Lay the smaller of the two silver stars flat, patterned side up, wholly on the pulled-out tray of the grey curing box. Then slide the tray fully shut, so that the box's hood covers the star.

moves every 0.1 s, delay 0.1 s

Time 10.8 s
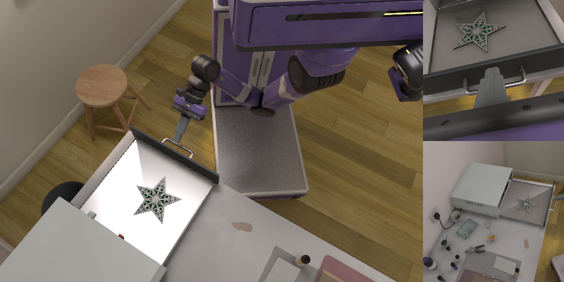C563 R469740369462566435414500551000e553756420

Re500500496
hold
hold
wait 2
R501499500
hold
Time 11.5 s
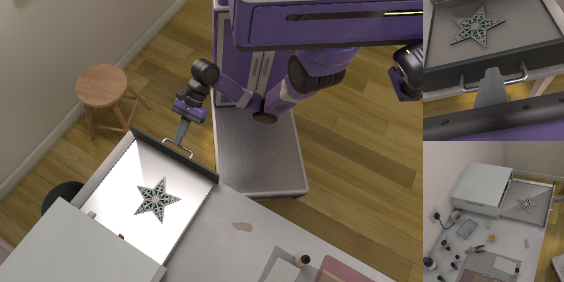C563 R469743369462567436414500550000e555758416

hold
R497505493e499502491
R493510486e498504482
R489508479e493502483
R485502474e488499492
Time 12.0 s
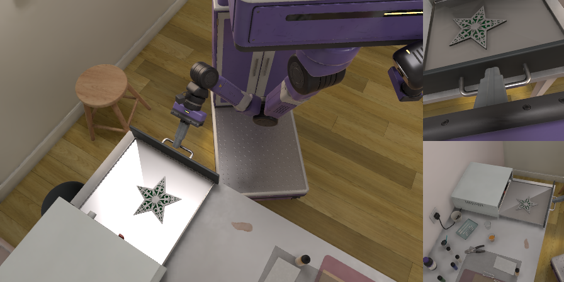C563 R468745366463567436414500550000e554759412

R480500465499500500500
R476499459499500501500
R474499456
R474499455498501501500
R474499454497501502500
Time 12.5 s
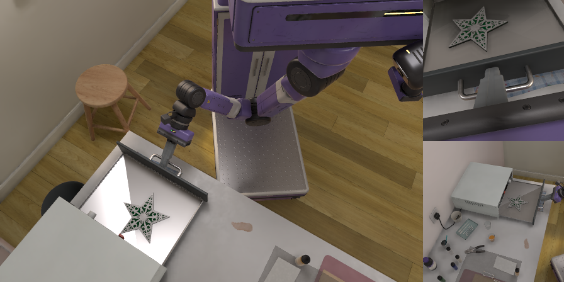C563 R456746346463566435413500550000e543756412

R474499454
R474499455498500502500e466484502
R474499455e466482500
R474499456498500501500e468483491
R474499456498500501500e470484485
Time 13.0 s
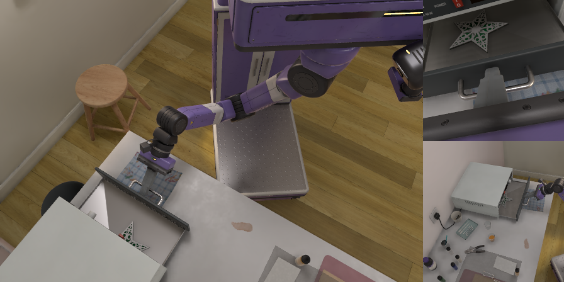C563 R442747321461564433413500550000e525748411

R474499457498501502500e471484483
R476498459498501502500
R482498468
R487498479
R492499487
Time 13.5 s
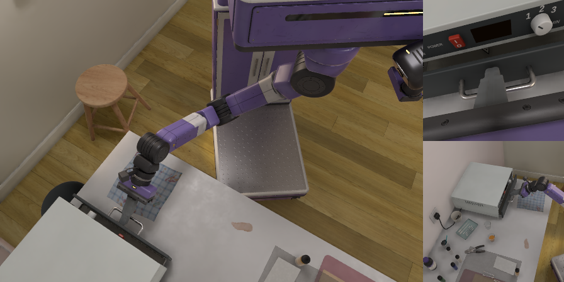C563 R429747299461561432413500550000e510739402

R494498491
R497499496
hold
R499499495
hold
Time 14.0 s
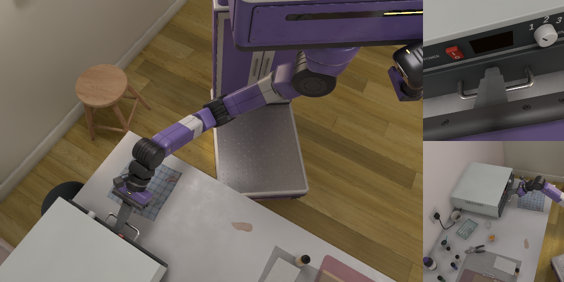C563 R427747296460562432414500551000e508737400

R500498496
R503492503
R508485512499500501540
R514477525499500500540
R519471530499500500540
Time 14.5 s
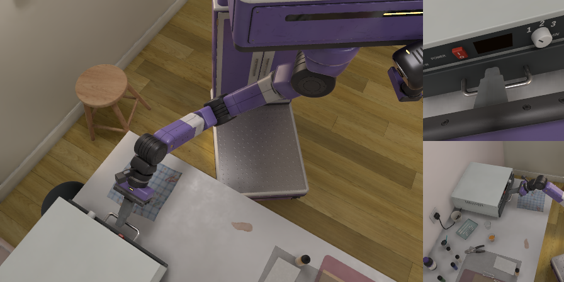C563 R429742299460561431414500551000e508737401

R516474527500500500540
R512482519501499500540
R506490510500499500540
R502496504500500500540
R501499501500500500522
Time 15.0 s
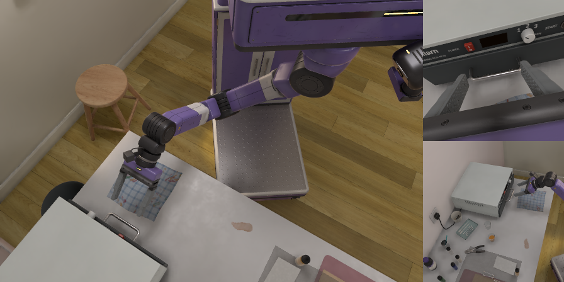C563 R435733309460560431414500550099e511738408

hold
hold
hold
hold
hold
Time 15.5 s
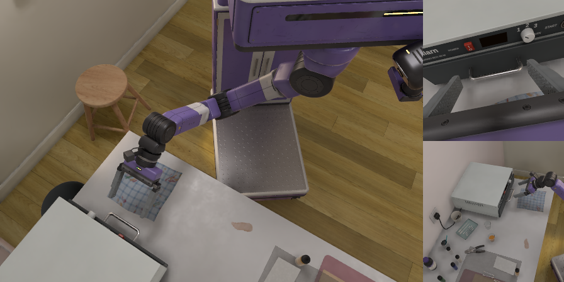C563 R435733309460560431414500550110e511739408

hold
hold
hold
hold
hold
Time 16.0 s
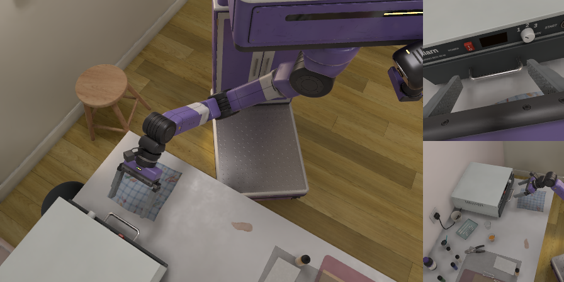C563 R435733309460560431414500550110e511739408

done
